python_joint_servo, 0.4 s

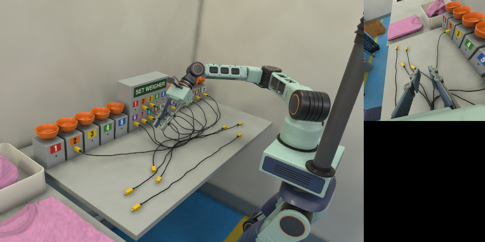R joints 54 92 91 104 -61 56 -45, 531 176 966, 4 71 -71, 100 -6 -1, 28. Torso joints 391. Camera -142 1078 1518, 49 -76 -42, -81 -58 11
arm.servo_j([0.936, 1.600, 1.587, 1.815, -1.064, 0.985, -0.785])
arm.gripper.move(0.028)
torso.move(0.391)

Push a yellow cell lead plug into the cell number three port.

arm.servo_j([0.776, 1.673, 1.604, 1.669, -1.000, 1.167, -1.049])
